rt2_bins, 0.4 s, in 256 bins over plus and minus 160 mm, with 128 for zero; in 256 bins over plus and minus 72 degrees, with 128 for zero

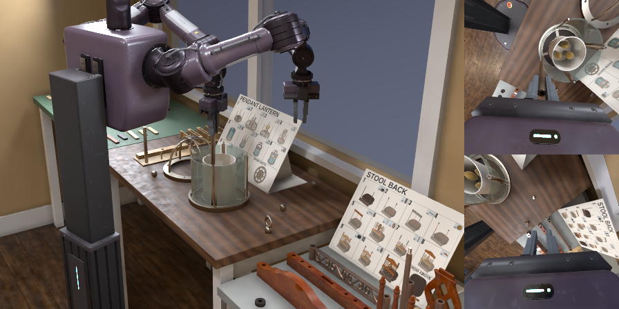R 500 -334 367, 0 0 -100, 68 -73 0, 18. L 353 -86 307, -1 1 -100, 97 22 0, 13. Base. Camera -988 -1392 990, 68 62 -38, 67 -74 0

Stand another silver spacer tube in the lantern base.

0 128 128 128 128 128 128 214 127 128 123 128 128 161 254 128 128 128
